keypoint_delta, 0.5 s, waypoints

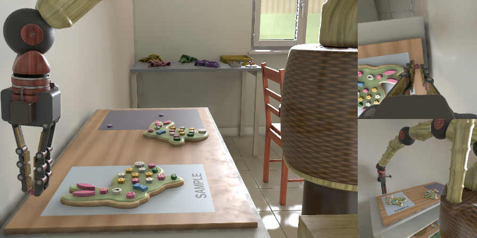R -278 292 654, -8 100 0, -100 -8 5, 15. Base. Camera 353, 0 25 97, 100 1 0

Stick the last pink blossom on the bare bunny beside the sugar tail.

R622487644494499497507500511 B500500500
